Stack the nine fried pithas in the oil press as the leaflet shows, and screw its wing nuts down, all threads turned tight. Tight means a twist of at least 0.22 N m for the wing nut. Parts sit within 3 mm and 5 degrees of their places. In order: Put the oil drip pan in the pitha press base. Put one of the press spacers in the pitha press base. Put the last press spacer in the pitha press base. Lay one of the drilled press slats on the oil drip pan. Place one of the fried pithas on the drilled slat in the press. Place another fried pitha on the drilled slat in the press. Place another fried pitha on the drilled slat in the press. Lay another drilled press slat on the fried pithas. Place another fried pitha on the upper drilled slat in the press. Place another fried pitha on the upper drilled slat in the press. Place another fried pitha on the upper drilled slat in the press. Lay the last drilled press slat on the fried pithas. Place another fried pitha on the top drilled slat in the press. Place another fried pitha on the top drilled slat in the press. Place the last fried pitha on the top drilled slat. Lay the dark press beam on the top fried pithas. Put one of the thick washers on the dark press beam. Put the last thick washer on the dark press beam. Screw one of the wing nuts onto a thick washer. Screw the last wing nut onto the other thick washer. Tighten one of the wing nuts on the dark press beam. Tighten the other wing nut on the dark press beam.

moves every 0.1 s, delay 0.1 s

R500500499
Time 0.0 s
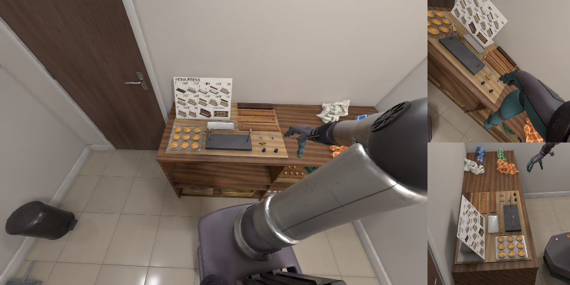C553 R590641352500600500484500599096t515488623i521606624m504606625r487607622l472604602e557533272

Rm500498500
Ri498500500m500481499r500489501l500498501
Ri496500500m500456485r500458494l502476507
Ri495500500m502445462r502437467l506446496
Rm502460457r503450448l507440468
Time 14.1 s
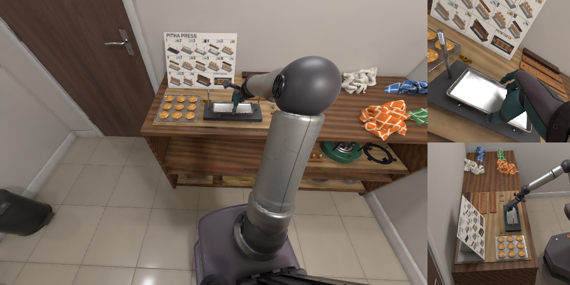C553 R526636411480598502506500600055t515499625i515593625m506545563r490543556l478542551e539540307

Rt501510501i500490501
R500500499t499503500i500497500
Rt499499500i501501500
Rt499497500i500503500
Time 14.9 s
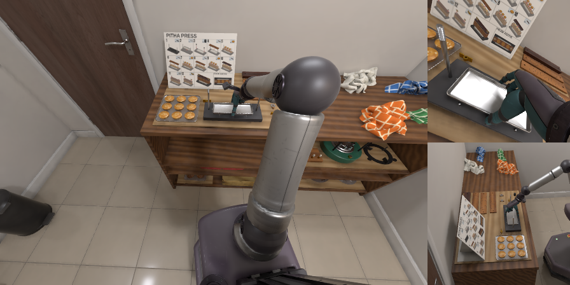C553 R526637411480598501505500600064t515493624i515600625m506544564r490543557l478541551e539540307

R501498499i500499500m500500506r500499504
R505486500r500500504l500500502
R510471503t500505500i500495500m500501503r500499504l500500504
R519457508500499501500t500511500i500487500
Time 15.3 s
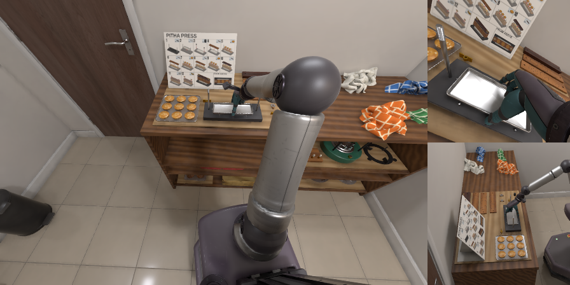C553 R527635411480598501505500600063t515494625i515600625m506543573r490541563l478540556e539539305

R528450512500499503500t500510500i500488500m500500501
R540450512500498504500t500509500i500489500
R550455508500497505500t500510500i500488500
R559470499499496506500t500510500i500488500
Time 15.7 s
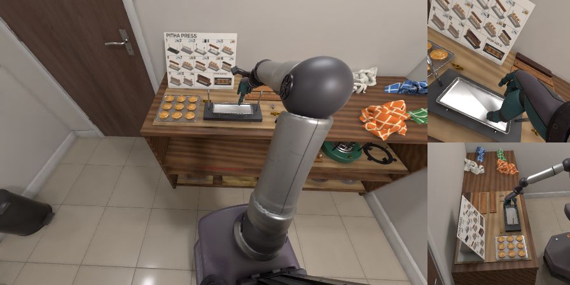C553 R537619415477597501504500600043t515506625i515585626m506544574r490540566l478539560e544539303

R564486491499495507500t500509500i500488500
R565505482500495507500t500509500i500495500
R563517476500495508500t500508500i500495500
R558529471500495508500t500499499
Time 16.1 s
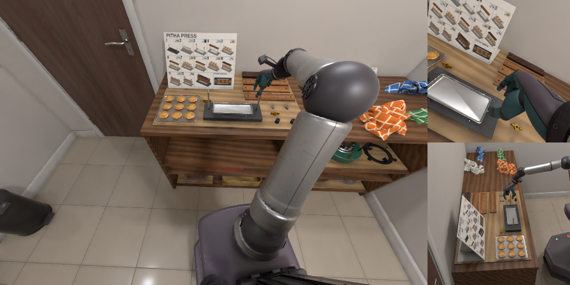C553 R556614412470595499499501600026t515516625i515573626m506543574r490540566l478539560e553541303

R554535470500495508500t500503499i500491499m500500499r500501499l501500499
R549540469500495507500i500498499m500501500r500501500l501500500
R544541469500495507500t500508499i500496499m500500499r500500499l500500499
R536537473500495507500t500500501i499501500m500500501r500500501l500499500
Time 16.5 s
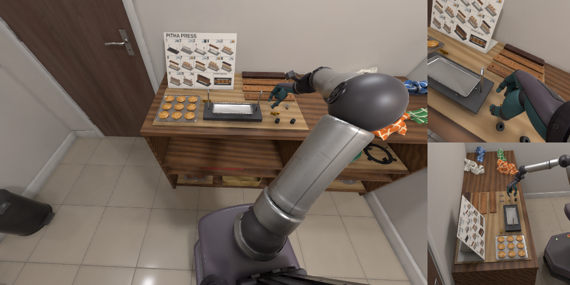C553 R575625402462592497493500600019t515521624i516567625m506544574r490540566l479539559e567545302

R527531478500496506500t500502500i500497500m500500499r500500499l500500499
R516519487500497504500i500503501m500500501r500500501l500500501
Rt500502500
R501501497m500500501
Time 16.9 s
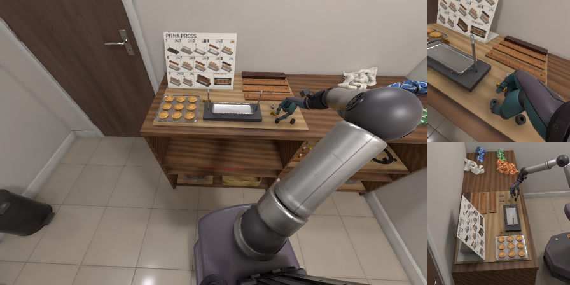C553 R585636394455589495488500599016t515524624i516566625m506544574r490540566l479539559e577551301

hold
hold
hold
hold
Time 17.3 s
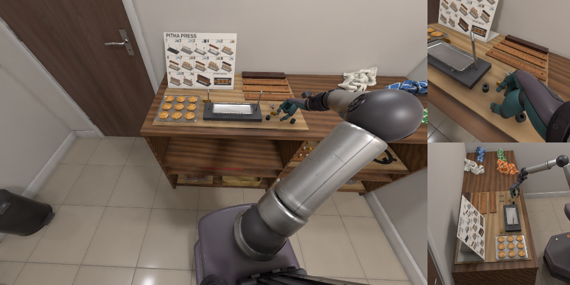C553 R585637394455589495487500599017t515525624i516569626m506544574r490540566l479539560e578551301

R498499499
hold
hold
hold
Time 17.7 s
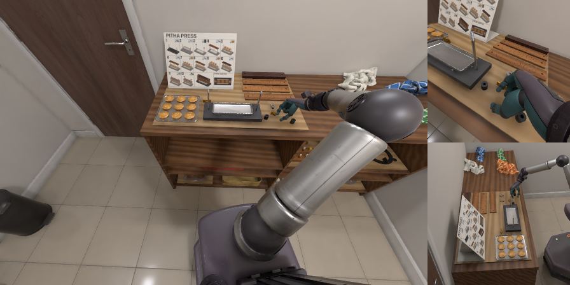C553 R585637394455589495487500599017t515525624i516569626m506544574r490540566l479539560e577551301

hold
R492494502500511500500
R483490505500523500500
R473488509500532500500
R469492510500534500500
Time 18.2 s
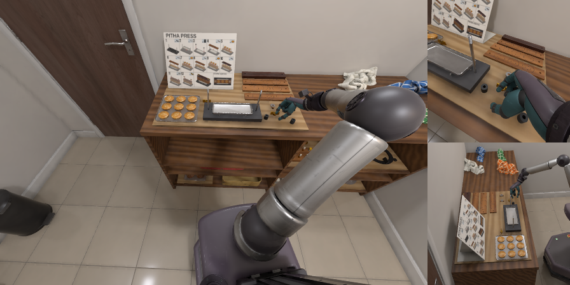C553 R582636395454589499498500600017t515525624i516569626m506544574r490540567l479539560e574548299

R471501510500530500500
R477508508500523500500
R486509505500514500500
hold
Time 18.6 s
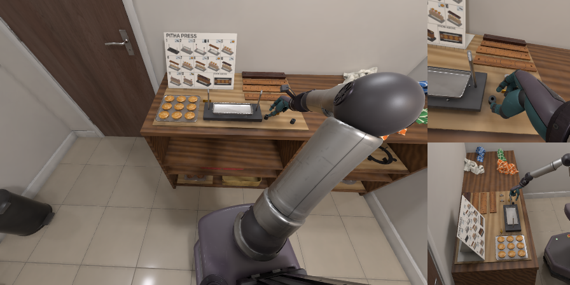C553 R573635400457589515534500594017t515525624i516569626m506544574r490540567l479539560e563541297

hold
hold
hold
R500505499
R500510499
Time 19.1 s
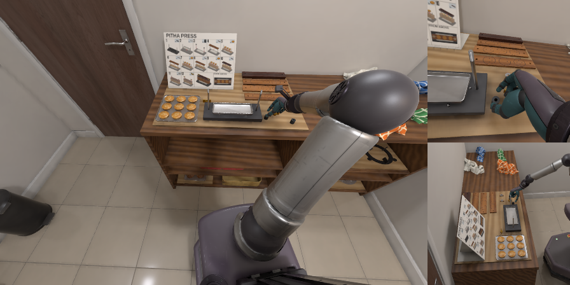C553 R572636400458589518539500592017t515525624i516569626m506544574r490540567l479539560e561541297

R500515498
R500514498
R500511499
R500507499
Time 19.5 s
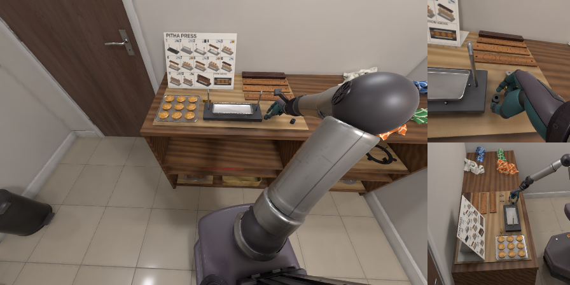C553 R572641400458589518539500592017t515525624i516569626m506544574r490540567l479539560e564542298

hold
Rt500506500i500494500
R500500499t500510500
Rt500505500i500494500
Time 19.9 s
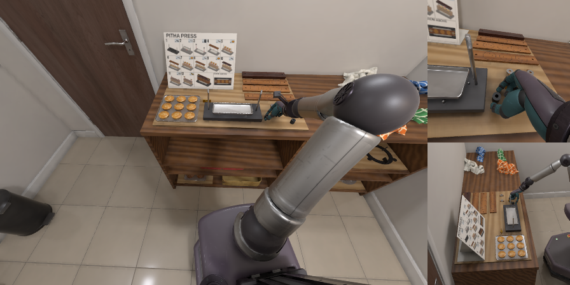C553 R572643400458589518539500592015t515526624i516568626m506544574r490540567l479539560e565543299

R500500499t500504500i500494500
Rt500502499i500495499r500500499
Rt501507498i501492498m500500498r500500498l500500498
Rt501511496i502489496m500500497r500500497l501500497
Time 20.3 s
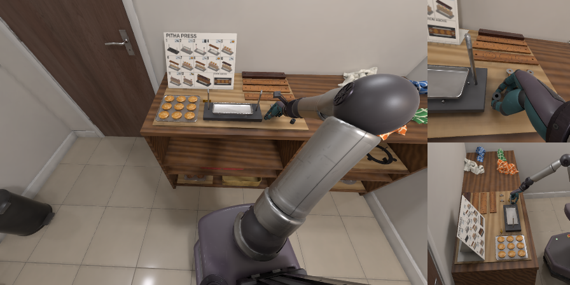C553 R572643400458589518539500592007t515531625i515563626m506544574r490540566l479539560e565543299

Rt501512496m500500497r500500497
R499497498t501513496i501488496m500500497r500500497l501501497
R499486497t501512497m500500497r500500497
R498472494500499499500m500500497r500500497l500500498
